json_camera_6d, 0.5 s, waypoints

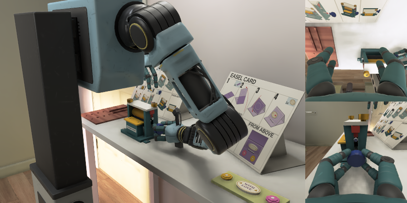R 28 108 1177, -58 -5 81, 81 -18 56, 22, tips 19 -18 130, 19 19 130, -19 20 130, -19 -19 130. L -36 -81 1365, 3 96 28, 59 20 -78, 105, tips 19 61 131, 19 -60 131, -19 -61 131, -19 61 131. Base. Camera 479, -3 -96 -27
{"right": {"position": [0.028, 0.108, 1.177], "rotation": [-0.118, -0.982, -0.149, 0.807, -0.182, 0.562], "gripper": 0.022, "thumb": [0.019, -0.018, 0.130], "index": [0.019, 0.019, 0.130], "middle": [-0.019, 0.020, 0.130], "ring": [-0.019, -0.019, 0.130]}, "left": {"position": [-0.036, -0.081, 1.365], "rotation": [0.805, -0.188, 0.562, 0.592, 0.203, -0.780], "gripper": 0.105, "thumb": [0.019, 0.061, 0.131], "index": [0.019, -0.060, 0.131], "middle": [-0.019, -0.061, 0.131], "ring": [-0.019, 0.061, 0.131]}, "base": [0.000, 0.000, 0.000]}

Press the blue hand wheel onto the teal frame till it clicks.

{"right": {"position": [0.021, 0.106, 1.186], "rotation": [-0.120, -0.982, -0.147, 0.807, -0.182, 0.562], "gripper": 0.007, "thumb": [0.018, 0.009, 0.117], "index": [0.021, -0.022, 0.101], "middle": [-0.017, -0.023, 0.101], "ring": [-0.017, 0.022, 0.102]}, "left": {"position": [-0.036, -0.081, 1.367], "rotation": [0.806, -0.188, 0.562, 0.592, 0.203, -0.780], "gripper": 0.105, "thumb": [0.019, 0.061, 0.131], "index": [0.019, -0.060, 0.131], "middle": [-0.019, -0.060, 0.132], "ring": [-0.019, 0.060, 0.132]}, "base": [0.000, 0.000, 0.000]}
